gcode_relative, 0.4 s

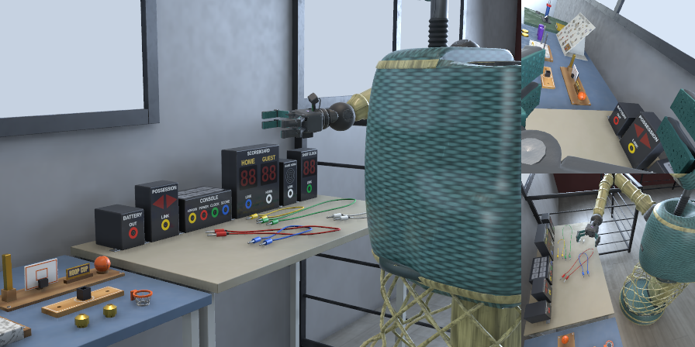R 579 7 359, 31 95 -7, 94 -30 14, 112. Base. Camera -799 1348 515, 72 -68 -15, -69 -73 0

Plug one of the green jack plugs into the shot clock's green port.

G91 G1 X-0.4 Y2.2 Z0.0
M100 (base) 0.0 0.0 -2.2
